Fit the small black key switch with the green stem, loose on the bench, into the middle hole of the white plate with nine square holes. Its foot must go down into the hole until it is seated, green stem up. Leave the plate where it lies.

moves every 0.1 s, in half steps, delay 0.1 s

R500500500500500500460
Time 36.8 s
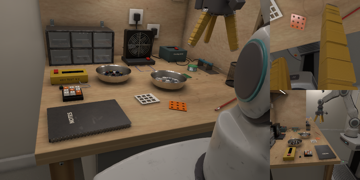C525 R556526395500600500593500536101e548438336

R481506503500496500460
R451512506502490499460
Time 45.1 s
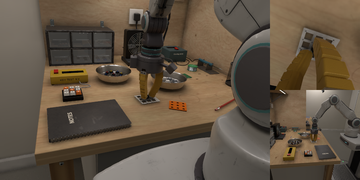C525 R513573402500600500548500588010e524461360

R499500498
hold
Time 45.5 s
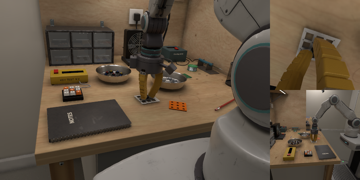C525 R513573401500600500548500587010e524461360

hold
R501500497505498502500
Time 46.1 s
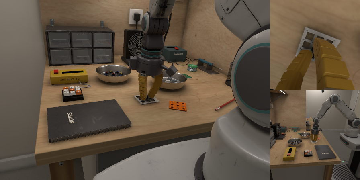C525 R512573401499600505546496589010e524460359

R501500497498512501500
R502500499495506498500
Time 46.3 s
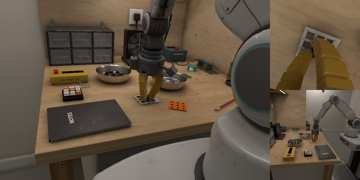C525 R513573400499600505549496587010e524459359

R502500499489498497500
R500502500489496497500
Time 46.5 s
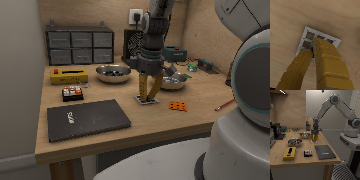C525 R513573400499600502550498587010e524460359

R500504500492498498500
hold
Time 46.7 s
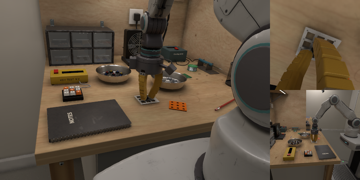C525 R513574400501600498548501587010e524461360

hold
hold
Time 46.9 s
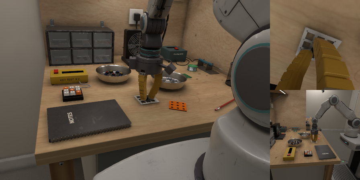C525 R513574400501600497548502587010e524462361

R502500504
R504504507
R503508505
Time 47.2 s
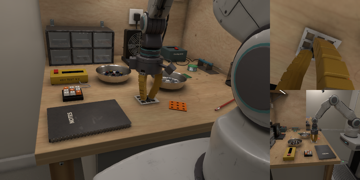C525 R513574400501600497549502587010e524462361

R501508502
R500508500
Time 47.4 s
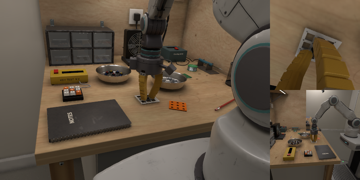C525 R513575401501600497549502587010e524463361

hold
hold
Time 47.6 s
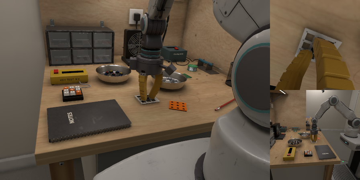C525 R513575401501600497549502587010e524463362

R500500500500500500511
R500494500500500500519
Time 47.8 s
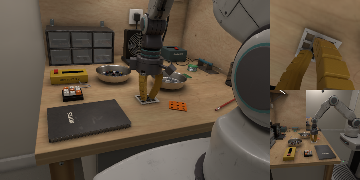C525 R513575401501600498549502587010e524463362

R500494500
R502496499
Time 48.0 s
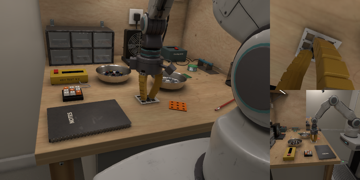C525 R513574401501600497549502587012e524463361

hold
hold
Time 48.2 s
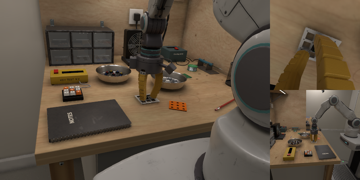C525 R513574401501600497549502587027e524462361

hold
R500496500
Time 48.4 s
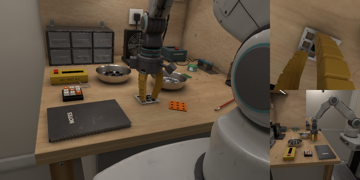C525 R513574401501600497549502587029e524462361

R500484500
R502470499
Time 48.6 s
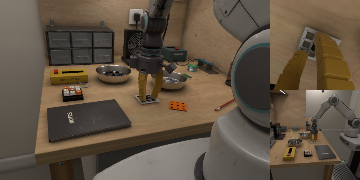C525 R513573401501600497549502587029e524462361

R502456495
R503446489
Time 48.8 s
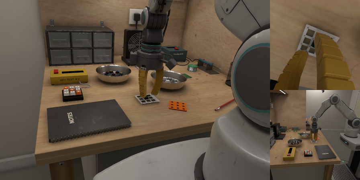C525 R513569401501600498549502587029e524460359

R505446488
R505454488
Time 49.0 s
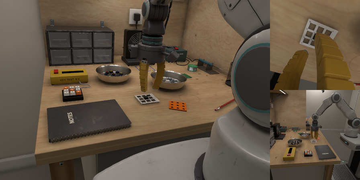C525 R513563400501600498549502587029e525456356

R502474492
R501492497
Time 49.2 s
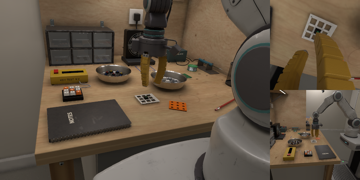C525 R514558398501600498549502587029e526453353

hold
hold
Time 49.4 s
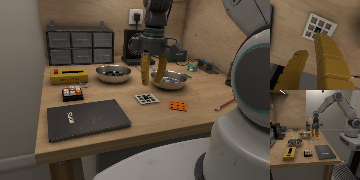C525 R514558398501600498549502587029e526452352

hold
hold
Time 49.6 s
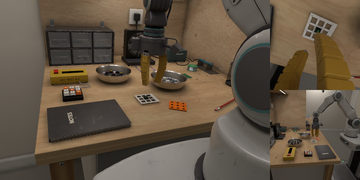C525 R514558398501600498549502587029e526452352

hold
hold
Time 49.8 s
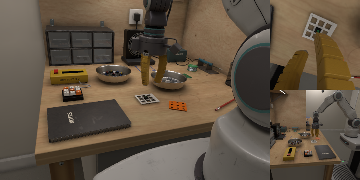C525 R514558398501600498549502587029e526452353

hold
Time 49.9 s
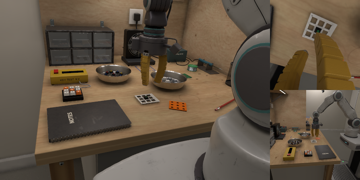C525 R514558398501600498549502587029e526452353

hold
hold
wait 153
done
